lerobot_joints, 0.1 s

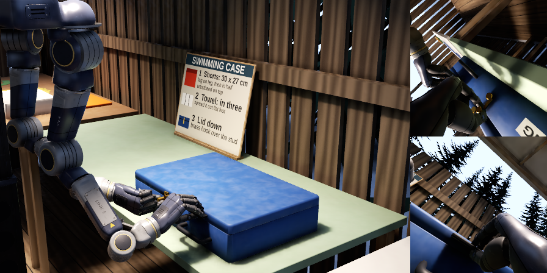R joints 61 -13 14 59 -66 91 46, 329 -348 111, 93 0 -37, 37 0 93, 4, tips 15 33 124, 21 51 125, 4 53 125, -13 51 121, -27 49 110. L joints 41 -5 -115 62 -108 -38 15, 320 -170 84, 100 -4 -7, 6 96 29, 0, tips 15 -36 124, 17 -57 126, 7 -45 63, -10 -43 56, -22 -42 51. Torso joints 759. Base. Camera -431 -1454 716, 56 78 -28, 81 -59 -1
{"right_j1.pos": 60.6, "right_j2.pos": -12.7, "right_j3.pos": 14.2, "right_j4.pos": 59.5, "right_j5.pos": -65.8, "right_j6.pos": 91.3, "right_j7.pos": 45.6, "right_grip.pos": 4, "right_thumb_x.pos": 15.1, "right_thumb_y.pos": 33.0, "right_thumb_z.pos": 124.0, "right_index_x.pos": 20.6, "right_index_y.pos": 51.4, "right_index_z.pos": 124.9, "right_middle_x.pos": 4.2, "right_middle_y.pos": 52.6, "right_middle_z.pos": 125.1, "right_ring_x.pos": -12.7, "right_ring_y.pos": 50.9, "right_ring_z.pos": 121.3, "right_little_x.pos": -27.1, "right_little_y.pos": 49.3, "right_little_z.pos": 109.6, "left_j1.pos": 40.5, "left_j2.pos": -4.8, "left_j3.pos": -114.7, "left_j4.pos": 61.7, "left_j5.pos": -107.9, "left_j6.pos": -37.8, "left_j7.pos": 15.0, "left_grip.pos": 1, "left_thumb_x.pos": 15.3, "left_thumb_y.pos": -35.5, "left_thumb_z.pos": 124.2, "left_index_x.pos": 16.7, "left_index_y.pos": -57.0, "left_index_z.pos": 125.5, "left_middle_x.pos": 6.6, "left_middle_y.pos": -45.0, "left_middle_z.pos": 62.6, "left_ring_x.pos": -10.3, "left_ring_y.pos": -43.0, "left_ring_z.pos": 55.6, "left_little_x.pos": -21.9, "left_little_y.pos": -41.7, "left_little_z.pos": 50.9, "t1.pos": 759.3, "forward.pos": 0.0, "left.pos": 0.0, "turn_left.pos": 0.0}

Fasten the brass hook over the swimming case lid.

{"right_j1.pos": 60.4, "right_j2.pos": -12.6, "right_j3.pos": 13.7, "right_j4.pos": 59.9, "right_j5.pos": -65.9, "right_j6.pos": 90.2, "right_j7.pos": 46.0, "right_grip.pos": 0, "right_thumb_x.pos": 17.3, "right_thumb_y.pos": 64.5, "right_thumb_z.pos": 109.2, "right_index_x.pos": 20.0, "right_index_y.pos": 43.8, "right_index_z.pos": 122.0, "right_middle_x.pos": 4.5, "right_middle_y.pos": 48.1, "right_middle_z.pos": 123.3, "right_ring_x.pos": -13.0, "right_ring_y.pos": 49.3, "right_ring_z.pos": 121.2, "right_little_x.pos": -27.0, "right_little_y.pos": 49.3, "right_little_z.pos": 109.6, "left_j1.pos": 44.3, "left_j2.pos": -6.1, "left_j3.pos": -117.5, "left_j4.pos": 60.9, "left_j5.pos": -108.6, "left_j6.pos": -37.4, "left_j7.pos": 8.9, "left_grip.pos": 0, "left_thumb_x.pos": 21.3, "left_thumb_y.pos": -68.7, "left_thumb_z.pos": 108.0, "left_index_x.pos": 22.8, "left_index_y.pos": -24.2, "left_index_z.pos": 107.1, "left_middle_x.pos": 6.6, "left_middle_y.pos": -45.0, "left_middle_z.pos": 63.0, "left_ring_x.pos": -10.6, "left_ring_y.pos": -42.6, "left_ring_z.pos": 55.6, "left_little_x.pos": -21.4, "left_little_y.pos": -41.3, "left_little_z.pos": 50.9, "t1.pos": 758.8, "forward.pos": -0.1, "left.pos": 0.0, "turn_left.pos": 0.0}
